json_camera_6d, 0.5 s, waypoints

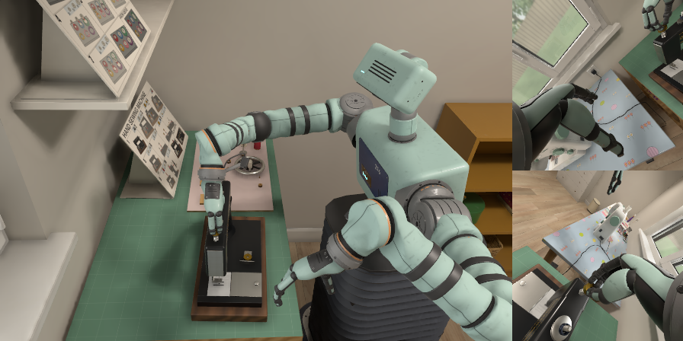R -95 135 987, -3 80 60, -1 60 -80, 7, tips 12 30 104, 21 49 105, 6 50 104. L 89 224 752, -3 80 59, 98 -9 16, 81, tips 13 10 103, 18 -89 104, 3 -90 105. Base. Camera 966, 3 -81 -59
{"right": {"position": [-0.095, 0.135, 0.987], "rotation": [0.999, 0.033, 0.013, -0.009, 0.598, -0.801], "gripper": 0.007, "thumb": [0.012, 0.030, 0.104], "index": [0.021, 0.049, 0.105], "middle": [0.006, 0.050, 0.104]}, "left": {"position": [0.089, 0.224, 0.752], "rotation": [-0.181, -0.588, 0.788, 0.983, -0.086, 0.161], "gripper": 0.081, "thumb": [0.013, 0.010, 0.103], "index": [0.018, -0.089, 0.104], "middle": [0.003, -0.090, 0.105]}, "base": [0.000, 0.000, 0.000]}

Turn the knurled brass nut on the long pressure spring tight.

{"right": {"position": [-0.096, 0.139, 0.988], "rotation": [0.432, 0.546, -0.718, -0.902, 0.241, -0.359], "gripper": 0.006, "thumb": [0.013, 0.030, 0.105], "index": [0.020, 0.048, 0.106], "middle": [0.005, 0.048, 0.106]}, "left": {"position": [0.089, 0.225, 0.752], "rotation": [-0.180, -0.584, 0.792, 0.983, -0.083, 0.162], "gripper": 0.081, "thumb": [0.013, 0.010, 0.103], "index": [0.018, -0.089, 0.104], "middle": [0.003, -0.090, 0.105]}, "base": [0.000, 0.000, -0.001]}
